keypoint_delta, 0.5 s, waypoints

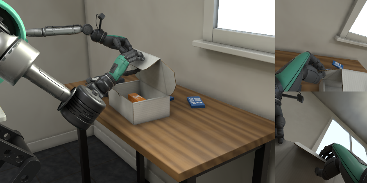R -6 313 1224, 83 15 54, 13 -99 8, 39, tips 15 22 124, 21 75 126, 4 77 126, -13 74 122, -27 72 110. L -43 311 1398, 56 61 -55, -70 0 -71, 0, tips 14 -37 124, 21 -50 125, 4 -55 125, -12 -59 122, -28 -51 109. Base. Camera 1298, -1 33 94, 100 2 0

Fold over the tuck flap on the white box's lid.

R491473494496505497499520499t500500500i500494499m501491498r500497499l500502499 L500499501504500502497501496t504489496i500504499m500504498r500504498l500500500 B500500500
